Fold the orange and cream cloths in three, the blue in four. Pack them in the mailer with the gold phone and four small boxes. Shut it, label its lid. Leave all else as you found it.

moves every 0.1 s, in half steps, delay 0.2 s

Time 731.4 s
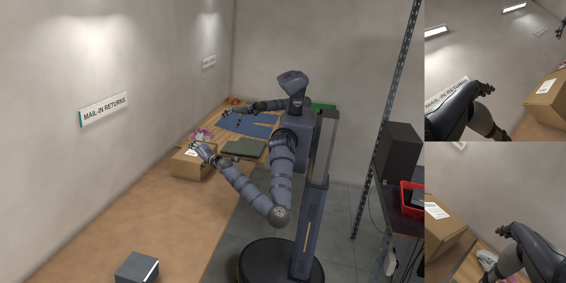C524 R535677721449585509416448514096t515487623i521604625m504606625r487607621l472605602e657647739 L488674586448564556535576446096t515512623i521394624m504394625r487393621l472395602e570686488

hold
hold
hold
hold
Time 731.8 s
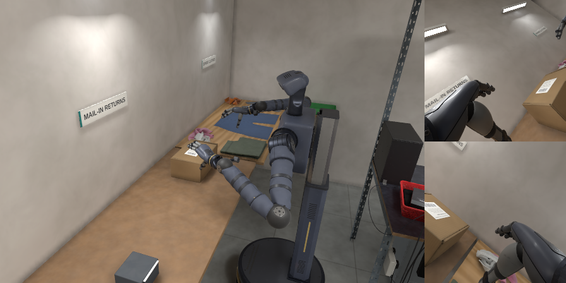C524 R535677721449585509416448514096t515488623i521604625m504606625r487607621l472605602e657647739 L488674586448564556535576446096t515512623i521394624m504394625r487393621l472395602e570686488

hold
hold
hold
hold
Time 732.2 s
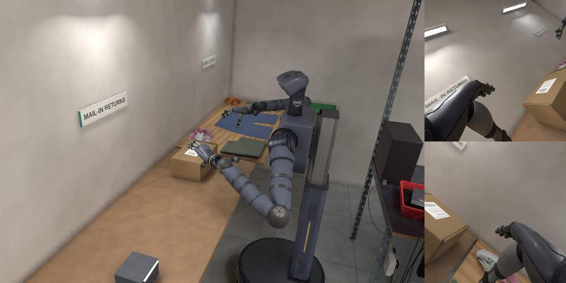C524 R535677721449585509416448514096t515488623i521604625m504606625r487607621l472605602e657647739 L488674586448564556535576446096t515512623i521394624m504394625r487393621l472395602e570686488

hold
hold
hold
hold
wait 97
done
